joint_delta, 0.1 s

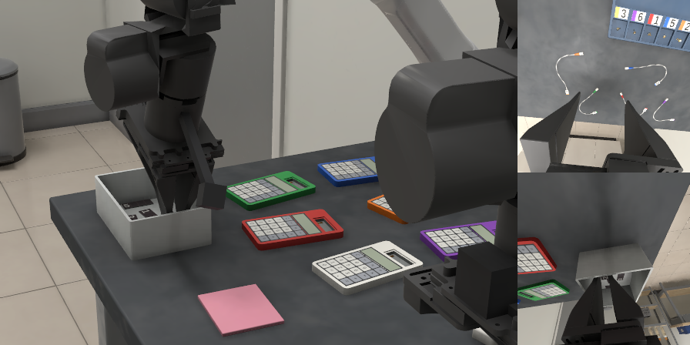R joints 16 45 61 75 112 99, 506 -197 29, 7 -36 -93, 99 12 2, 14. L joints 2 26 75 80 91 2, 400 292 112, -1 2 -100, -1 100 2, 75. Camera 744 605 434, -35 -85 -39, -93 38 1

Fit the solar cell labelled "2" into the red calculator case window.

R500500491509499499499
